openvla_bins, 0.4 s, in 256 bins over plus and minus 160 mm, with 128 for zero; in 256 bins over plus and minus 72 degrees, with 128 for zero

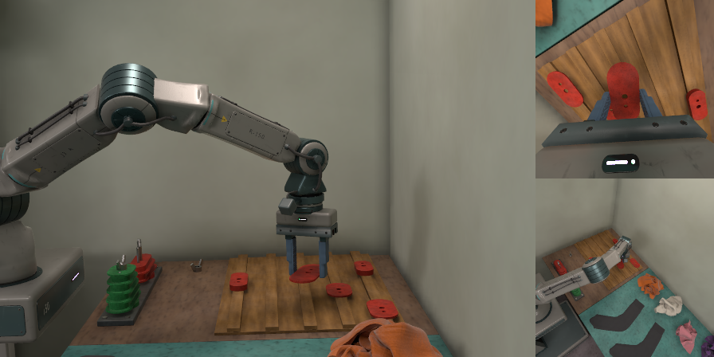R 79 179 1366, 3 99 16, -93 -3 37, 51. Base. Camera 478, -3 -99 -16

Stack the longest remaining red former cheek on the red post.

79 116 163 130 201 140 96 128 128 128
